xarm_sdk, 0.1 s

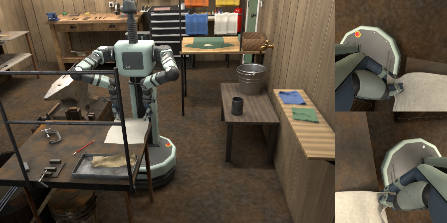R 312 -103 732, 61 37 -70, -60 -36 -71, 0, tips 13 34 105, 18 42 105, 5 41 106, -11 39 102. L 310 93 732, 61 -37 -70, 60 -37 71, 0, tips 13 -35 105, 18 -41 105, 2 -37 105, -11 -38 102. Base. Camera 2013 482 1724, -87 -12 -47, -11 99 -4
right.set_servo_cartesian([311.8, -103.1, 732.2, -134.7, 0.2, -58.7])
right.set_gripper_position(0)
right.move_thumb(13.1, 34.3, 105.3)
right.move_index(18.2, 41.5, 105.3)
right.move_middle(5.3, 40.5, 105.7)
right.move_ring(-10.5, 38.7, 102.5)
left.set_servo_cartesian([309.8, 93.3, 731.6, 134.4, -0.3, 58.7])
left.set_gripper_position(0)
left.move_thumb(12.6, -34.8, 104.9)
left.move_index(18.3, -41.0, 105.1)
left.move_middle(2.4, -37.1, 105.1)
left.move_ring(-10.7, -38.0, 101.7)
base.move(0.0, 0.0, 0.0)

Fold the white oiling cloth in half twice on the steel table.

right.set_servo_cartesian([311.7, -103.2, 732.1, -134.7, 0.2, -58.7])
right.move_thumb(16.8, 65.1, 89.6)
right.move_index(15.3, 23.1, 96.5)
right.move_middle(4.1, 32.4, 101.1)
right.move_ring(-10.5, 39.5, 102.5)
left.set_servo_cartesian([309.8, 93.5, 731.6, 134.4, -0.3, 58.7])
left.move_thumb(16.0, -64.2, 89.6)
left.move_index(15.3, -23.8, 97.4)
left.move_middle(4.9, -29.4, 100.3)
left.move_ring(-10.6, -37.9, 101.7)
base.move(0.2, -0.2, 0.0)
